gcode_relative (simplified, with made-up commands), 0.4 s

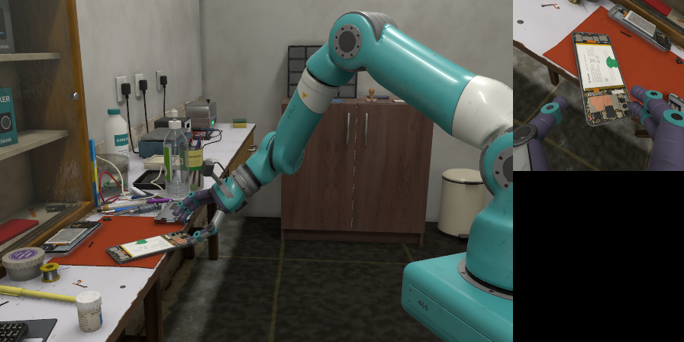R 416 -423 41, 79 -15 -59, 6 -95 32, 66, tips 0 -41 122, 10 40 123, -10 39 123. Camera 592 433 369, -34 -91 -25, -94 35 -1

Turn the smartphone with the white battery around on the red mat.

G91 G1 X-4.3 Y-10.7 Z-8.8 A0.0 B0.0 C0.0 S66.3
